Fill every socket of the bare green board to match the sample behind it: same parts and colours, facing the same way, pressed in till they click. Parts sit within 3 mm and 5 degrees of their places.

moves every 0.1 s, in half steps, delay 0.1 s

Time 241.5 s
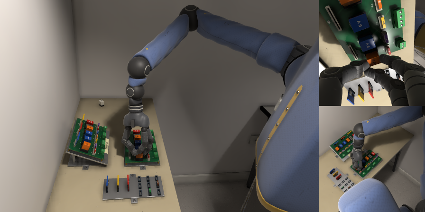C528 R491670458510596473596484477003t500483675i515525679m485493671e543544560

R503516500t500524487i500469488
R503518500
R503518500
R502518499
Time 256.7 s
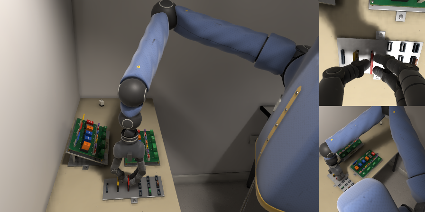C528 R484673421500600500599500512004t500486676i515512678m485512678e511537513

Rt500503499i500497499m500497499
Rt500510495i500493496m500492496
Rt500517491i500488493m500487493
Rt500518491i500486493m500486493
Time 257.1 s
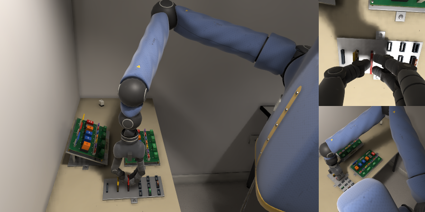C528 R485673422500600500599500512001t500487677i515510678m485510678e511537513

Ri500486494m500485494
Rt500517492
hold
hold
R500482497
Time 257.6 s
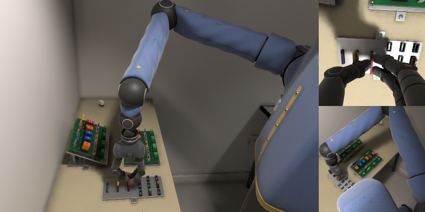C528 R485673421500600500599500513000t500488676i515510677m485510678e511537513

R500464500
R501440510
R499428527502498499500e526448528
R494434562e539452553
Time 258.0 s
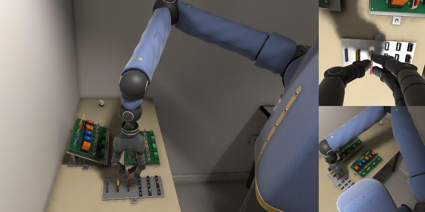C528 R484664423500600500599500513000t500488676i515510678m485510678e513533515

R490452594500500497500e551466577
R491470614e557482588
R488478620502500496500e556486583
R488480617502500496500e556488576
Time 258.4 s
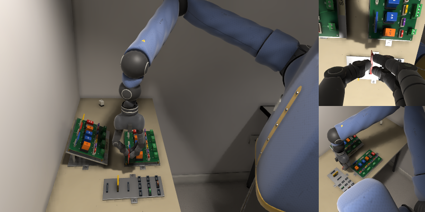C528 R483655443501600500599499513000t500488676i515510678m485510678e523524529

R487480615502500496500e556488570
R489482615e558490566
R491490614503500497500e554496562
R491518601e538514549
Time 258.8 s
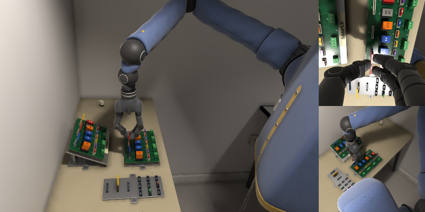C528 R480652468504600500599496513000t500488676i515510678m485510678e535521544

R491548580502500499500
R496564542
R499554514
R502532499
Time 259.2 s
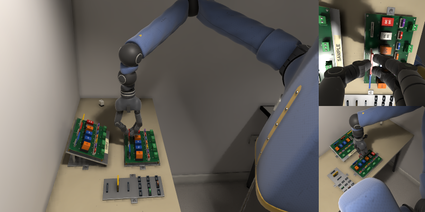C528 R479662482505600500599495513000t500488676i515510678m485510678e540526552

hold
hold
hold
R502504499502498499500
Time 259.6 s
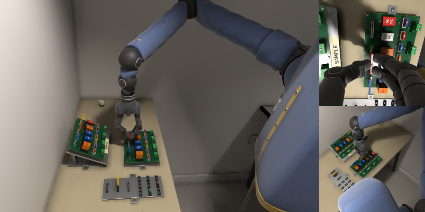C528 R479665482505600501599495513000t500488676i515510678m485510678e540529552

R500510497500498497500
R502512496
R502510496
hold
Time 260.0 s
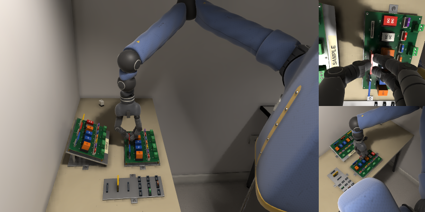C528 R479667482506600501599494514000t500488676i515510678m485510678e539530552

hold
R502500499
hold
Rt500520490i500484493m500482491
R499502498t500526486i500479490m500478488
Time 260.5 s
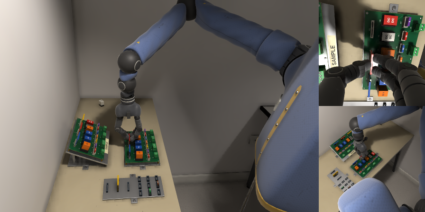C528 R479667482506600501599494514000t500488676i515510678m485510678e538531552

R497504497t500527485i500478490m500477488
R497506497
R499508496
hold
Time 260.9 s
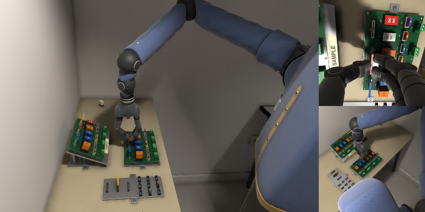C528 R479668482506600501599494514000t500489675i515510678m485509678e538531552

hold
hold
R502508499
R503510497
R503512497
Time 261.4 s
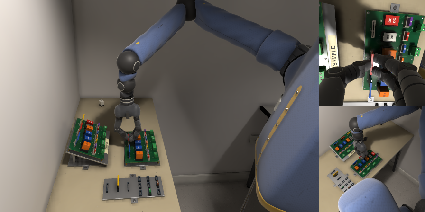C528 R478668482506600501599494514000t500489675i515510677m485509678e538531551

R503512497
R503514497
R503514497
R503514497
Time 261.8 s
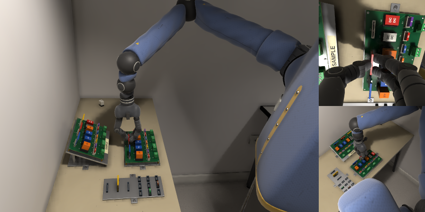C528 R479669482506600501599494514000t500489675i515510677m485509677e538532551

Ri500477489m500478489
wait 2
R503504497t500522488i500481491m500482491
R503498497t500517492i500485494m500486494
Rt500514494i500488495m500488495
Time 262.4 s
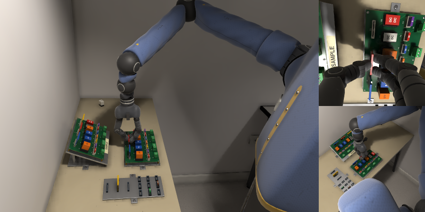C528 R479669482506600501599494514000t500489675i515510678m485509677e538532552

Rt500512495i500490496m500490496
Rt500510495i500491496m500491496
Rt500509496i500492497m500492497
Rm500493497
Rt500508497i500493497
Rt500506498i500495498m500495498
R500498497t500502499i500498499m500498499e497498497
Rt500499500i500501500m500501500
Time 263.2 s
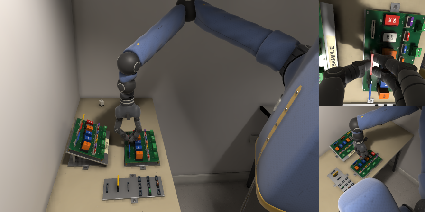C528 R479669482506600501599494514000t500487676i515510678m485510678e538532552

R500496497t500498500i500502500m500502500
R502494499t500497500i500503500m500503500
R502486499
R502478496
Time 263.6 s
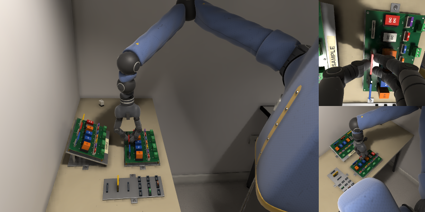C528 R479669482506600501599494514005t500485676i515513678m485512678e538531551

R502480496i500502500m500503500
Rt500499500i500502500
hold
hold
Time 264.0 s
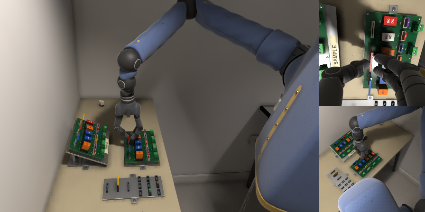C528 R479666482506600501599494514009t500484676i515515678m485515678e539529552

R500494497t500498500i500502500m500502500
R502488493
R501482473
R499480446
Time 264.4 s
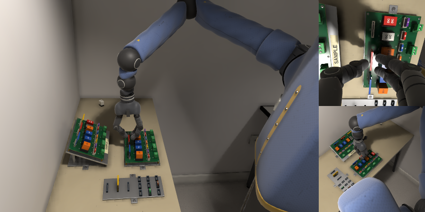C528 R479665482506600501599494514013t500482676i515517678m485517678e539529551

R497486412501500502500e459494451
R493492386500500503500
R493494370500500503500
R495496369498500504500
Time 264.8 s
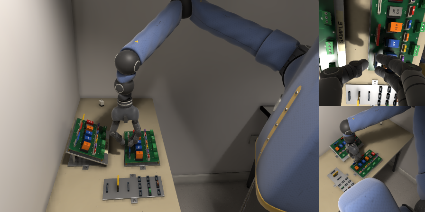C528 R477662463504600501599495514013t500481676i515517678m485517678e531528542

R496496370499500506500e445508421
R496496373e445506415
R495498372498502504500e447510411
R495506379e452518418
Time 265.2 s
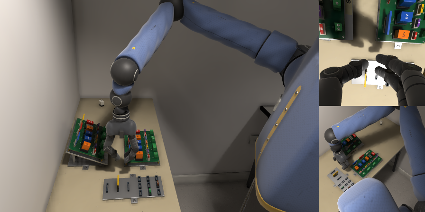C528 R476662436502600501599498514013t500481676i515517678m485517678e519529525

R498520410
R499530449500500503500
R501522479
R502508493
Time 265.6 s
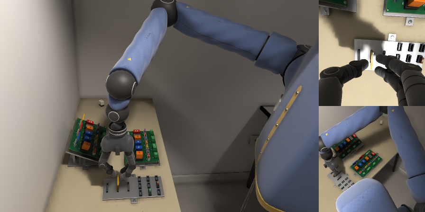C528 R475667420500600501599500513013t500481676i515517678m485517678e511533510

hold
R500498497
hold
hold
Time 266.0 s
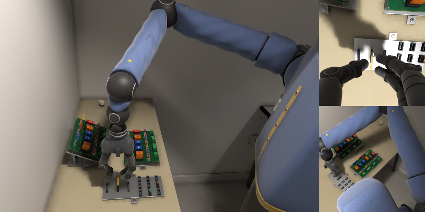C528 R475667420500600500599500513013t500481676i515517678m485517678e510534510

R502508499
R502518499
R503526497
R502524496
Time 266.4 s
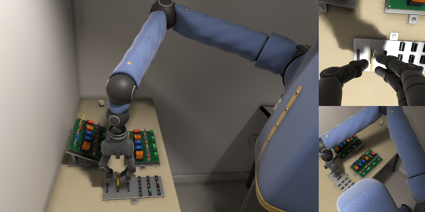C528 R475670420500600500599500513013t500481676i515517678m485517678e510535510

R502514496
hold
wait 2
R502498499t500503501i500496500m500496500
Rt500504501i500495500m500495500
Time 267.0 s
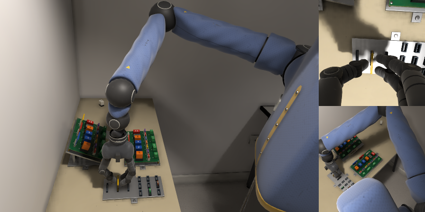C528 R475673420500600500599500513013t500481676i515517678m485517678e509538509

Rt500504500i500495500m500495500
Rt500506500i500495500m500495500
Rt500506500i500495500m500495500
Ri500495500m500495500
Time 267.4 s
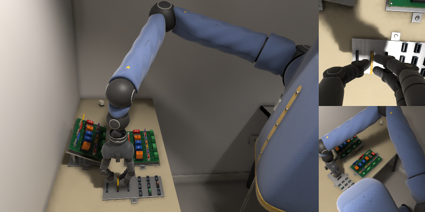C528 R475673420500600500599500513004t500486677i515512678m485512678e509538509

Rt500504498i500497498m500497498
Rt500511494i500491496m500491496
Rt500517490i500486493m500487493
Rt500519490i500485493m500485493
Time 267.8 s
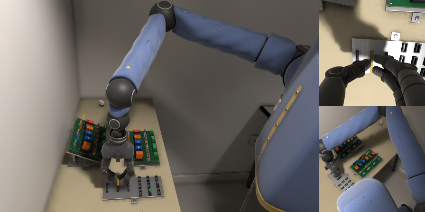C528 R475673420500600500599500513001t500488677i515511678m485511678e509538509

Rm500484493
hold
hold
R500482497
R500466503
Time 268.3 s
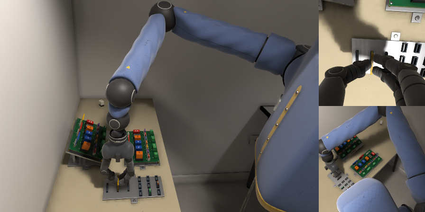C528 R475673420500600500599500513000t500489676i515510678m485511678e509538509

R502458530
R503462566e532472554
R501466598500500497500e544470575
R503470612e552476587
